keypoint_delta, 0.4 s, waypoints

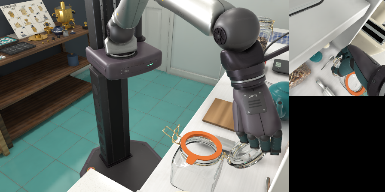R 260 333 359, 45 85 27, -9 34 -94, 19, tips 15 23 124, 15 71 126, 6 44 74, -10 40 66, -21 39 60. Base. Camera 543, 0 54 84, 100 0 0

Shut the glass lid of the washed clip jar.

R495475505447517511467510520t500500500i500498500m500500500r500500500l501500500
